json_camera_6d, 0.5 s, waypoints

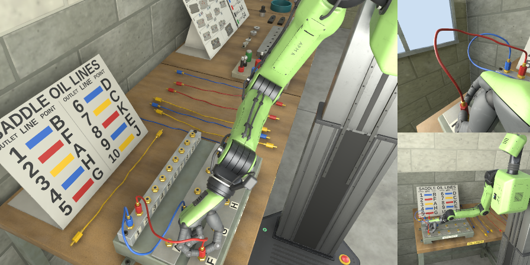R 6 264 657, 11 99 6, -98 12 -18, 3, tips 18 34 106, 19 58 108, 6 46 62, -10 43 56. Base. Camera 706, 3 -76 -65
{"arm": {"position": [0.006, 0.264, 0.657], "rotation": [0.189, 0.043, -0.981, -0.976, 0.120, -0.183], "gripper": 0.003, "thumb": [0.018, 0.034, 0.106], "index": [0.019, 0.058, 0.108], "middle": [0.006, 0.046, 0.062], "ring": [-0.010, 0.043, 0.056]}, "base": [0.000, 0.000, 0.000]}

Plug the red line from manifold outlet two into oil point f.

{"arm": {"position": [0.008, 0.274, 0.671], "rotation": [0.188, 0.043, -0.981, -0.976, 0.123, -0.181], "gripper": 0.000, "thumb": [0.019, 0.053, 0.095], "index": [0.023, 0.040, 0.096], "middle": [0.006, 0.045, 0.063], "ring": [-0.010, 0.043, 0.055]}, "base": [0.000, 0.000, 0.001]}
